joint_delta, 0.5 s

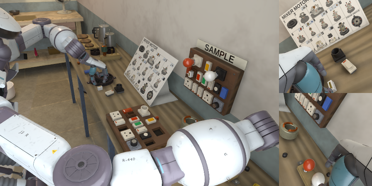R joints 127 63 -85 58 110 -66 -39, 869 -624 114, 0 1 -100, 87 50 1, 32, tips 21 21 153, 21 94 155, 9 54 93. L joints 129 61 -93 140 54 -85 86, 598 173 62, 0 0 -100, -100 -9 0, 22, tips 22 -28 154, 22 -88 155, 8 -54 93. Torso joints 295. Camera 314 -902 686, 39 74 -54, 90 -44 4

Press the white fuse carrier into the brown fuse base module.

R500500500500500500500499t500500500i500500500m500501500 L491499496502487501505499t500499500i500501500m500500500
